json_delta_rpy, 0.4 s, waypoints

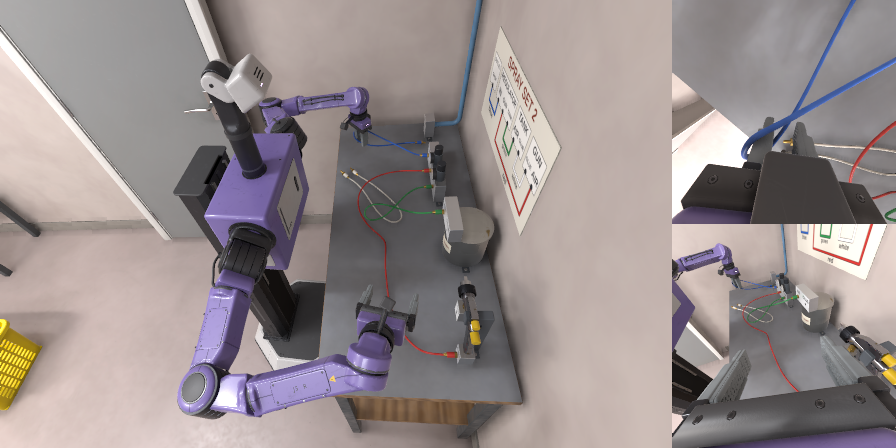R 439 -286 329, 16 89 -42, 99 -16 4, 94. L 268 547 108, 2 2 -100, 69 -73 0, 28. Base. Camera 460 -667 1080, -19 60 -77, 98 15 -12

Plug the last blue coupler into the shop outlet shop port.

{"right": {"position": {"x": -2.9, "y": 0.0, "z": 1.1}, "rotation": {"roll": 0.0, "pitch": -0.2, "yaw": 0.0}}, "left": {"position": {"x": 2.4, "y": 6.7, "z": 16.9}, "rotation": {"roll": 4.8, "pitch": -4.6, "yaw": -3.5}, "grip": 0.32}, "base": {"forward": -0.1, "left": 0.0, "turn_left": 0.0}}
